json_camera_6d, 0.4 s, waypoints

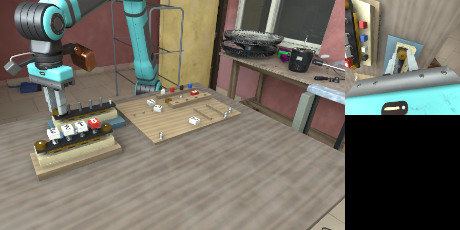R -315 -18 684, -5 88 47, -90 -24 36, 24. Camera 402, 5 -88 -47
{"arm": {"position": [-0.315, -0.018, 0.684], "rotation": [-0.430, 0.409, -0.805, -0.902, -0.240, 0.360], "gripper": 0.024}}

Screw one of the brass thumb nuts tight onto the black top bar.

{"arm": {"position": [-0.315, -0.015, 0.685], "rotation": [-0.457, 0.398, -0.795, -0.888, -0.251, 0.385], "gripper": 0.020}}
